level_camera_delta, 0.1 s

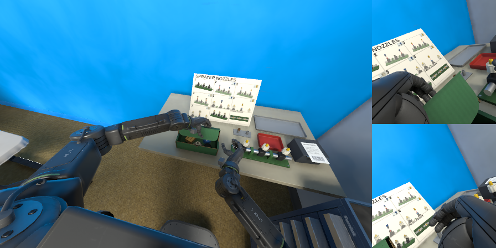R 201 490 333, -19 27 94, 95 -19 25, 37, tips 13 14 104, 18 65 105, 4 64 106, -10 65 102, -23 67 92. L 99 491 407, 43 90 -8, -62 23 -75, 55, tips 13 -7 105, 18 -75 105, 4 -75 105, -11 -71 102, -23 -71 91. Base. Camera 636, 0 73 68, 100 0 0

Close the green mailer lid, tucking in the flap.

R526445497500500500501t500500500i500500500m500500500r500500500l500500500 L497514495511499489483t500494500i500507500m500505500r500503500l500502500 B500500500
